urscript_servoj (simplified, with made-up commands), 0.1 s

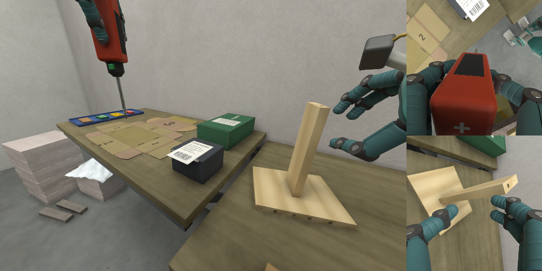R joints 65 43 -54 124 31 -73 81, 503 -2 993, 68 42 -60, 68 -7 72, 44, tips 0 -31 145, 12 30 146, -12 30 146. L joints 146 106 -116 119 -66 96 -98, 333 376 1135, 5 0 -100, -71 -70 -4, 35, tips 0 23 143, 12 -29 147, -12 -29 147. Torso joints 477. Base. Head 36 22. Camera 183 54 1068, 75 54 -38, 59 -81 0
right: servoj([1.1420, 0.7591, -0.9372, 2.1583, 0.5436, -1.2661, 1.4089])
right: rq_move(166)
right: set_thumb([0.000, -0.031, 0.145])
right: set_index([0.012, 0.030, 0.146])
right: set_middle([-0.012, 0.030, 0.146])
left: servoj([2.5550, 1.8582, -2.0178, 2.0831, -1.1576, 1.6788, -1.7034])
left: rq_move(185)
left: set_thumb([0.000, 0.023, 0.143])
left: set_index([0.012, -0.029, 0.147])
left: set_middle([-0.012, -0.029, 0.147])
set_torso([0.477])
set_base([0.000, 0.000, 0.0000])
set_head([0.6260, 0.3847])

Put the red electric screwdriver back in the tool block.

right: servoj([1.1686, 0.7124, -0.8815, 2.1206, 0.6092, -1.3529, 1.5044])
right: rq_move(169)
right: set_thumb([0.000, -0.031, 0.146])
right: set_index([0.012, 0.029, 0.146])
right: set_middle([-0.012, 0.030, 0.147])
left: servoj([2.5566, 1.8574, -2.0163, 2.0824, -1.1562, 1.6810, -1.7025])
left: rq_move(215)
left: set_thumb([0.000, -0.020, 0.114])
left: set_index([0.012, 0.010, 0.130])
left: set_middle([-0.012, 0.011, 0.129])
